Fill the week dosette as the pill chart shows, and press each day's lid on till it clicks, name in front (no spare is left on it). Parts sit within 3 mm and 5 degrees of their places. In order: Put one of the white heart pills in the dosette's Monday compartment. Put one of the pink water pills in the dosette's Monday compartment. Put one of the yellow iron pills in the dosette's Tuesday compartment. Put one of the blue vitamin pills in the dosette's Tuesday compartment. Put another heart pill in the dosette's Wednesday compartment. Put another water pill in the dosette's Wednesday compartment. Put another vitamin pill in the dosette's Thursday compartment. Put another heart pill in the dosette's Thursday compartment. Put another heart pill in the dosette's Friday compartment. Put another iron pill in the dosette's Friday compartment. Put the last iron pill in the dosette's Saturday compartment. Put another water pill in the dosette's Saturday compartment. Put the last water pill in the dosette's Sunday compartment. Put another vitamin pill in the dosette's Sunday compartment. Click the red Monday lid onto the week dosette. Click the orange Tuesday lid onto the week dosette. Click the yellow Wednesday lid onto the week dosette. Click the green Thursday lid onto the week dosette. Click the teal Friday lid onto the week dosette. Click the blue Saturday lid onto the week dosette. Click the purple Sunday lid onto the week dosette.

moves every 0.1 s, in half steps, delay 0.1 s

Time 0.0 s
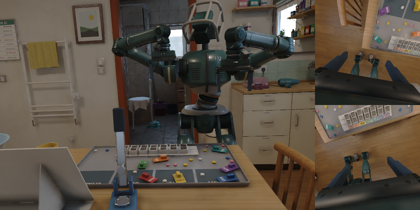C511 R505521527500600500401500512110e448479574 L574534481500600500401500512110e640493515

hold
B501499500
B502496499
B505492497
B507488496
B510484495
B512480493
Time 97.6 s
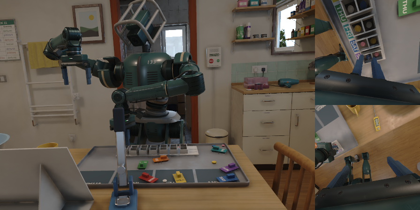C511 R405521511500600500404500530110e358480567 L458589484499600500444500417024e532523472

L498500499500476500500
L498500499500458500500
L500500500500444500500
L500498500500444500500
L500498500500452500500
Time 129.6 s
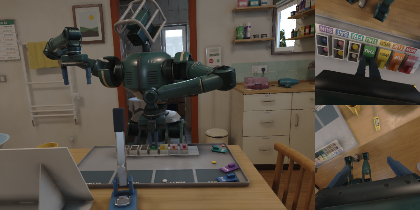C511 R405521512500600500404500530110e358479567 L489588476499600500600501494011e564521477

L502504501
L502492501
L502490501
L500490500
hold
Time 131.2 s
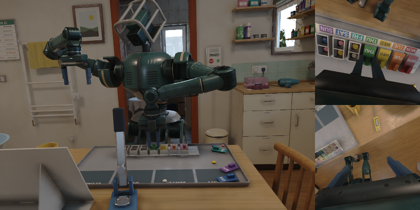C511 R405522511500600500404500530110e358479567 L489588476500600500600500494024e564521477

hold
L507480500500512500500
L522460500500528500500
L550454498500548500500
L576460498500566500500
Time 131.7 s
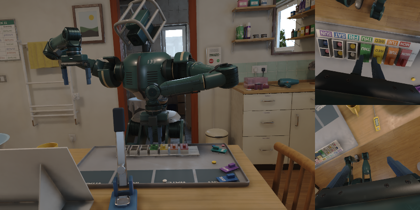C511 R405522511500600500404500530110e358479567 L495582476500600500596500474024e570517479

L596472497500580500500
L603484497500588500500
L603494497500590500500
L605502498501592498500
L606510497501592498500
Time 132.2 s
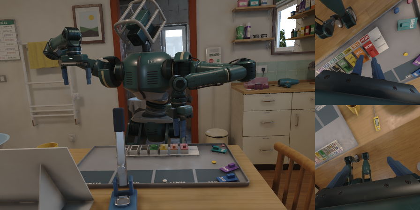C511 R405521511500600500404500530110e358479567 L522578475499600500548500412024e594514498

L606516497500592500500
L605522498500592500500
L600526498501590498500
L584530497499580497500
L567534497498566499500
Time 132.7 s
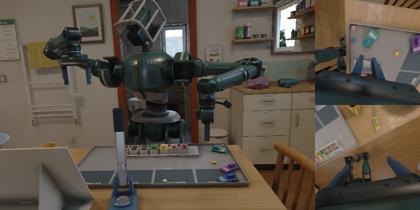C511 R405521511500600500404500530110e358479567 L549584475499600500469500405024e608514520

L542530499500544500500
L520522499500522500500
L506512499500510500500
hold
L500500500
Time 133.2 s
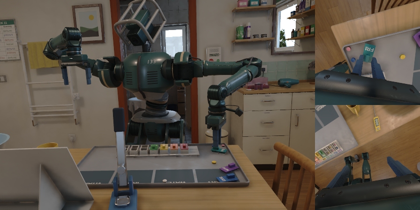C511 R405521511500600500404500530110e358479567 L555589474499600500448500414024e609514523

hold
L500502500
L500514500
L500526500
L500522500
L500512500
hold
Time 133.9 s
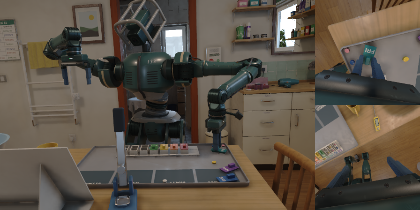C511 R405521511500600500404500530110e358479567 L555593474499600500449500414024e609515522

hold
L500500500500498500476
hold
hold
hold
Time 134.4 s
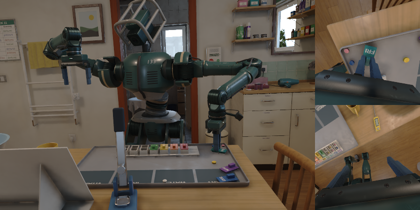C511 R405521511500600500404500530110e358479567 L555593474499600500449500414011e609515522

hold
hold
L488478499500488500500
L473456501500474500500
L441446501500454500500
L411448503501434498500
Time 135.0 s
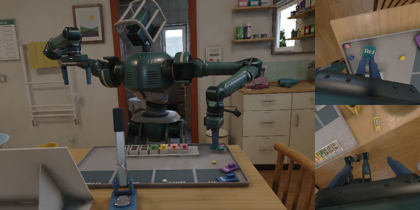C511 R405521511500600500404500530110e358479567 L552589474499600500458500409011e608514521

L392458502501420498500e456498412
L384470504500412500500e440492404
L381478504499408502500e426492402
L378486505499408502500e414496406
L380492503500408500500
